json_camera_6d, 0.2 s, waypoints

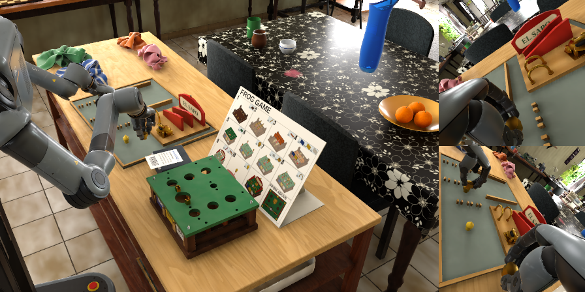R -265 -44 1518, 1 81 58, 21 -57 79, 17, tips 17 31 123, 25 64 125, 6 65 125, -13 42 57. L -438 -142 1751, 0 81 59, -67 44 -60, 17, tips 17 -30 123, 25 -64 125, 6 -64 124, -14 -43 56. Base. Camera 983, -1 -82 -58
{"right": {"position": [-0.265, -0.044, 1.518], "rotation": [-0.978, -0.115, 0.177, 0.210, -0.572, 0.793], "gripper": 0.017, "thumb": [0.017, 0.031, 0.123], "index": [0.025, 0.064, 0.125], "middle": [0.006, 0.065, 0.125], "ring": [-0.013, 0.042, 0.057]}, "left": {"position": [-0.438, -0.142, 1.751], "rotation": [0.739, 0.394, -0.547, -0.674, 0.437, -0.596], "gripper": 0.017, "thumb": [0.017, -0.030, 0.123], "index": [0.025, -0.064, 0.125], "middle": [0.006, -0.064, 0.124], "ring": [-0.014, -0.043, 0.056]}, "base": [0.000, 0.000, 0.000]}

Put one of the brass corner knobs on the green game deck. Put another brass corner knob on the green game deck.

{"right": {"position": [-0.226, -0.027, 1.488], "rotation": [-0.976, -0.120, 0.182, 0.217, -0.570, 0.793], "gripper": 0.003, "thumb": [0.019, 0.050, 0.117], "index": [0.024, 0.055, 0.122], "middle": [0.006, 0.056, 0.121], "ring": [-0.013, 0.042, 0.057]}, "left": {"position": [-0.413, -0.122, 1.710], "rotation": [0.734, 0.392, -0.555, -0.679, 0.428, -0.596], "gripper": 0.003, "thumb": [0.019, -0.048, 0.117], "index": [0.024, -0.055, 0.122], "middle": [0.006, -0.055, 0.121], "ring": [-0.013, -0.043, 0.056]}, "base": [0.000, 0.000, 0.000]}
